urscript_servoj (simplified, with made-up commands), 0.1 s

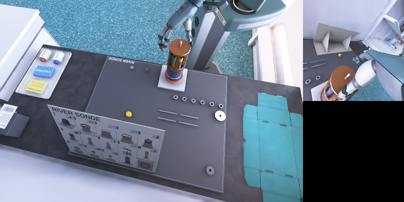R joints 70 -1 132 8 18, 237 -419 286, 21 -2 -98, 9 -100 4, 96, tips 15 -12 123, 24 106 124, 6 107 125. Torso joints 612. Base. Camera 621 -610 732, -35 7 -93, 25 97 -2
servoj([1.2250, -0.0225, 2.3065, 0.1453, 0.3203])
rq_move(0)
set_thumb([0.015, -0.012, 0.123])
set_index([0.024, 0.106, 0.124])
set_middle([0.006, 0.107, 0.125])
set_torso([0.612])
set_base([0.000, 0.000, 0.0000])

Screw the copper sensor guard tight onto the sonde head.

servoj([1.2238, -0.0066, 2.2742, 0.1530, 0.1927])
set_index([0.025, 0.106, 0.124])
set_base([0.000, 0.000, 0.0005])
